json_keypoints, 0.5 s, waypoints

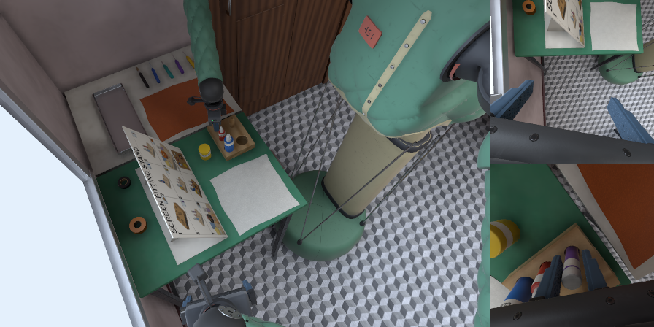R 436 -367 860, 0 0 -100, -42 -91 0, 30. L 714 244 1181, -10 -39 -91, -97 26 0, 110. Base. Camera 701 337 1880, -24 -42 -87, -87 49 0
{"right": {"points": [436.2, -367.2, 980.5, 446.6, -344.5, 860.5, 425.7, -389.4, 860.4]}, "left": {"points": [726.3, 291.0, 1290.5, 651.0, 261.0, 1180.7, 776.5, 227.4, 1180.7]}, "base": [0.0, 0.0, 0.000]}

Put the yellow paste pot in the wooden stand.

{"right": {"points": [447.2, -358.3, 1041.7, 457.5, -335.6, 921.7, 437.1, -380.8, 921.7]}, "left": {"points": [725.7, 291.1, 1290.9, 650.3, 260.9, 1181.2, 776.0, 227.7, 1181.1]}, "base": [0.2, 0.1, 0.000]}
